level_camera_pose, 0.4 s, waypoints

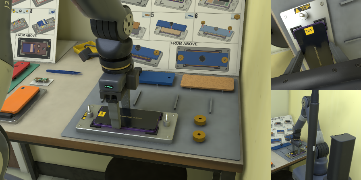R -57 424 584, 0 100 0, 25 0 97, 68. Base. Camera 458, -3 53 85, 100 6 0
R486606396500600500525500597068 B500500500

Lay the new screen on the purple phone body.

R486606396500600500525500597080
